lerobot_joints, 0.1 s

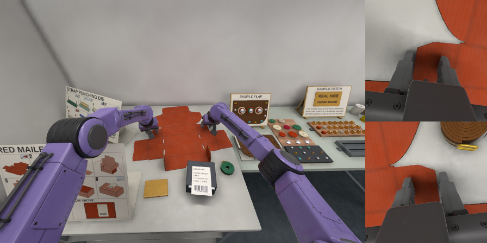R joints 71 17 113 43 -97 -70 36, 754 -169 20, 44 15 -88, 14 -99 -10, 40. L joints 109 -4 10 54 -2 -41 33, 711 154 18, 34 -5 -94, 13 -99 10, 40. Torso joints 718. Base. Head -2 42. Camera 134 -2 621, 74 -3 -67, -4 -100 0
{"right_j1.pos": 70.8, "right_j2.pos": 17.1, "right_j3.pos": 112.7, "right_j4.pos": 42.9, "right_j5.pos": -97.4, "right_j6.pos": -70.0, "right_j7.pos": 36.2, "right_grip.pos": 43, "left_j1.pos": 108.7, "left_j2.pos": -3.8, "left_j3.pos": 10.0, "left_j4.pos": 53.6, "left_j5.pos": -1.8, "left_j6.pos": -41.3, "left_j7.pos": 33.2, "left_grip.pos": 42, "t1.pos": 718.5, "forward.pos": 0.0, "left.pos": 0.0, "turn_left.pos": 0.0, "pan.pos": -2.0, "tilt.pos": 42.3}

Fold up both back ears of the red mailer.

{"right_j1.pos": 70.7, "right_j2.pos": 16.6, "right_j3.pos": 112.1, "right_j4.pos": 42.8, "right_j5.pos": -97.9, "right_j6.pos": -69.1, "right_j7.pos": 36.6, "right_grip.pos": 43, "left_j1.pos": 107.9, "left_j2.pos": -4.3, "left_j3.pos": 10.0, "left_j4.pos": 52.4, "left_j5.pos": -1.6, "left_j6.pos": -41.6, "left_j7.pos": 33.6, "left_grip.pos": 42, "t1.pos": 718.4, "forward.pos": 0.0, "left.pos": 0.0, "turn_left.pos": 0.0, "pan.pos": -2.0, "tilt.pos": 42.3}
